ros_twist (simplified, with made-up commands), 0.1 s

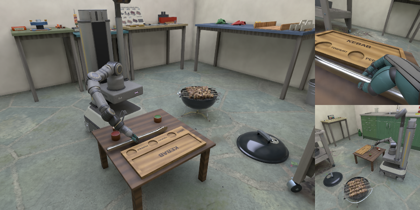R 585 -209 327, 11 56 -82, 98 -19 0, 12, tips 13 26 104, 17 50 105, 4 51 105. Base. Camera 1366 -763 1019, -66 61 -44, 68 73 -1

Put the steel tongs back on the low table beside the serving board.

twist: {linear: {x: 0.000, y: 0.000, z: 0.000}, angular: {x: 0.00, y: 0.00, z: 0.00}}
gripper: {position: 0.000}
thumb: {thumb_x: 0.000, thumb_y: 0.000, thumb_z: 0.000}
index: {index_x: 0.000, index_y: 0.000, index_z: 0.000}
middle: {middle_x: 0.000, middle_y: 0.000, middle_z: 0.000}
cmd_vel: {linear: {x: 0.000, y: 0.000}, angular: {z: 0.00}}
